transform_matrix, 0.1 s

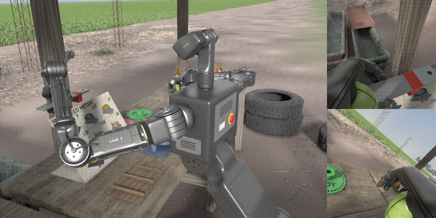R 453 -453 189, 41 -24 -88, 76 -44 47, 61, tips 15 9 124, 24 84 126, 6 85 125, -10 40 66, -21 39 60. L 521 267 341, 6 -57 -82, -99 -13 2, 31, tips 15 -24 124, 24 -73 125, 6 -67 125, -10 -43 55, -22 -42 51. Base. Camera -461 993 714, 53 -77 -35, -83 -56 -2
right matrix: 0.502 0.763 0.408 0.453 0.865 -0.441 -0.240 -0.453 -0.003 0.474 -0.881 0.189; gripper: 0.061; thumb: 0.015 0.009 0.124; index: 0.024 0.084 0.126; middle: 0.006 0.085 0.125; ring: -0.010 0.040 0.066; little: -0.021 0.039 0.060
left matrix: 0.119 -0.991 0.065 0.521 -0.813 -0.135 -0.567 0.267 0.570 0.015 -0.821 0.341; gripper: 0.031; thumb: 0.015 -0.024 0.124; index: 0.024 -0.073 0.125; middle: 0.006 -0.067 0.125; ring: -0.010 -0.043 0.055; little: -0.022 -0.042 0.051
base: 0.000 0.000 0.000

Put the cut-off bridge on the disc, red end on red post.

right matrix: 0.502 0.762 0.409 0.453 0.865 -0.441 -0.240 -0.453 -0.002 0.474 -0.881 0.189; thumb: 0.015 0.008 0.124; middle: 0.007 0.085 0.125
left matrix: 0.118 -0.991 0.056 0.484 -0.810 -0.129 -0.572 0.228 0.574 0.022 -0.819 0.337; gripper: 0.016; thumb: 0.022 -0.055 0.113; index: 0.022 -0.052 0.120; middle: 0.006 -0.057 0.119; little: -0.021 -0.041 0.051
